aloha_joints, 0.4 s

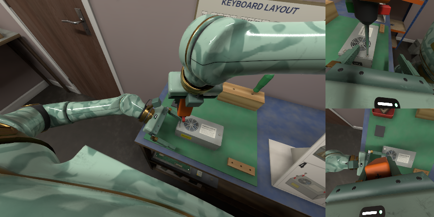R joints 109 8 -90 116 112 -102 118, 377 55 1057, 32 14 -94, 40 -92 0, 42. L joints 29 51 -54 122 -94 45 -73, 335 49 904, 0 -92 -40, -100 1 -4, 109. Torso joints 323. Base. Camera 135 28 1347, 52 22 -82, 39 -92 0
[0.506, 0.896, -0.941, 2.124, -1.635, 0.790, -1.276, 1.00, 1.908, 0.141, -1.575, 2.032, 1.961, -1.775, 2.059, 0.38, 0.323, 0.000, 0.000, 0.000]

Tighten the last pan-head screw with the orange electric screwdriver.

[0.517, 0.890, -0.955, 2.110, -1.646, 0.811, -1.247, 0.99, 1.951, 0.157, -1.530, 2.003, 2.042, -1.792, 2.002, 0.29, 0.322, 0.000, 0.000, 0.000]
